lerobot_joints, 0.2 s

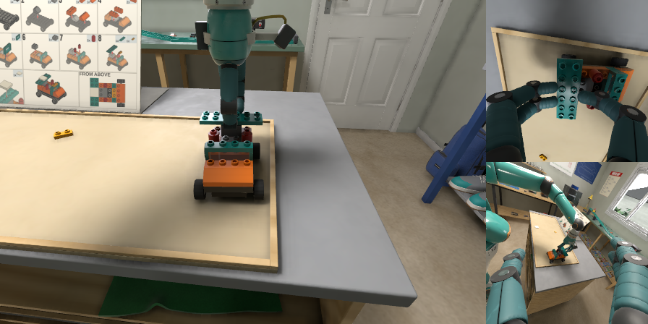R joints 11 56 53 139 124 -74 53, 289 -242 407, 45 86 -23, 84 -33 43, 126, tips 0 -75 146, 12 74 147, -12 74 147. L joints 104 35 -98 76 -78 69 -115, 529 56 81, 1 1 -100, -100 -9 -1, 26, tips 0 23 128, 12 -20 130, -12 -20 130. Torso joints 472. Base. Head 5 35. Camera 195 8 239, 81 7 -58, 9 -100 0
{"right_j1.pos": 10.8, "right_j2.pos": 56.3, "right_j3.pos": 52.5, "right_j4.pos": 138.5, "right_j5.pos": 123.7, "right_j6.pos": -73.7, "right_j7.pos": 52.6, "right_grip.pos": 100, "right_thumb_x.pos": 0.0, "right_thumb_y.pos": -74.9, "right_thumb_z.pos": 145.6, "right_index_x.pos": 11.5, "right_index_y.pos": 73.6, "right_index_z.pos": 146.7, "right_middle_x.pos": -11.5, "right_middle_y.pos": 73.6, "right_middle_z.pos": 146.7, "left_j1.pos": 103.5, "left_j2.pos": 34.8, "left_j3.pos": -97.7, "left_j4.pos": 76.2, "left_j5.pos": -78.1, "left_j6.pos": 69.3, "left_j7.pos": -115.2, "left_grip.pos": 20, "left_thumb_x.pos": 0.0, "left_thumb_y.pos": 23.0, "left_thumb_z.pos": 128.4, "left_index_x.pos": 11.5, "left_index_y.pos": -19.8, "left_index_z.pos": 130.0, "left_middle_x.pos": -11.5, "left_middle_y.pos": -19.8, "left_middle_z.pos": 130.0, "t1.pos": 471.5, "forward.pos": 0.0, "left.pos": 0.0, "turn_left.pos": 0.0, "pan.pos": 5.1, "tilt.pos": 35.5}

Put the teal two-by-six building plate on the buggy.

{"right_j1.pos": 10.9, "right_j2.pos": 56.4, "right_j3.pos": 52.6, "right_j4.pos": 138.5, "right_j5.pos": 123.8, "right_j6.pos": -73.6, "right_j7.pos": 52.6, "right_grip.pos": 100, "right_thumb_x.pos": 0.0, "right_thumb_y.pos": -74.9, "right_thumb_z.pos": 145.6, "right_index_x.pos": 11.5, "right_index_y.pos": 73.6, "right_index_z.pos": 146.8, "right_middle_x.pos": -11.5, "right_middle_y.pos": 73.6, "right_middle_z.pos": 146.8, "left_j1.pos": 103.2, "left_j2.pos": 34.6, "left_j3.pos": -97.9, "left_j4.pos": 76.2, "left_j5.pos": -78.4, "left_j6.pos": 68.9, "left_j7.pos": -115.1, "left_grip.pos": 18, "left_thumb_x.pos": 0.0, "left_thumb_y.pos": 22.0, "left_thumb_z.pos": 129.0, "left_index_x.pos": 11.5, "left_index_y.pos": -18.3, "left_index_z.pos": 129.9, "left_middle_x.pos": -11.5, "left_middle_y.pos": -18.2, "left_middle_z.pos": 129.9, "t1.pos": 471.1, "forward.pos": 0.1, "left.pos": 0.1, "turn_left.pos": 0.0, "pan.pos": 5.2, "tilt.pos": 35.4}
